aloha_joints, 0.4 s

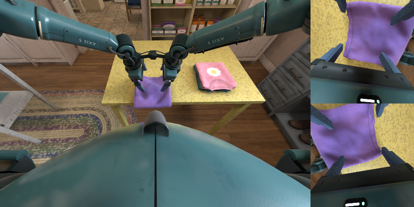R joints 108 17 -128 93 -85 40 162, 524 -38 872, 27 21 -94, 96 -1 27, 110. L joints 107 22 -127 94 -86 42 157, 524 59 870, 26 -22 -94, -96 2 -27, 110. Torso joints 365. Base. Head 0 56. Camera 100 0 1281, 56 0 -83, 0 -100 0
[1.863, 0.377, -2.214, 1.642, -1.498, 0.731, 2.748, 1.00, 1.888, 0.301, -2.242, 1.621, -1.476, 0.703, 2.826, 1.00, 0.365, 0.000, 0.000, 0.000, 0.002, 0.979]

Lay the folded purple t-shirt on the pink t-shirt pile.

[1.881, 0.485, -2.179, 1.789, -1.669, 0.679, 2.864, 1.00, 1.885, 0.419, -2.179, 1.763, -1.676, 0.670, 2.931, 1.00, 0.364, 0.000, 0.000, 0.000, 0.002, 0.979]
